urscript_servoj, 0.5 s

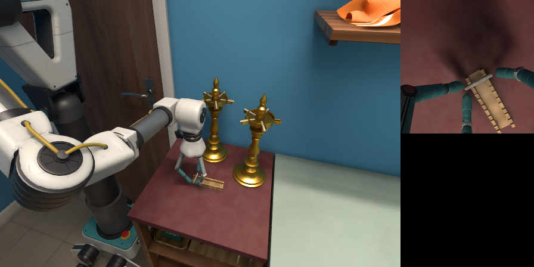R joints 54 19 -95 101 53 -83 57, 435 44 30, 0 -1 -100, 87 49 -1, 42, tips 0 -13 200, 48 28 199, -11 6 200. Torso joints 524. Camera 619 -445 638, -24 76 -60, 95 30 -1
servoj([0.9388, 0.3257, -1.6498, 1.7668, 0.9231, -1.4428, 0.9970])
rq_move(194)
set_thumb([0.000, -0.013, 0.200])
set_index([0.048, 0.028, 0.199])
set_middle([-0.011, 0.006, 0.200])
set_torso([0.524])

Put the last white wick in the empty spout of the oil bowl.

servoj([0.9282, 0.3479, -1.6520, 1.7700, 0.9109, -1.4281, 0.9838])
set_thumb([0.000, -0.014, 0.200])
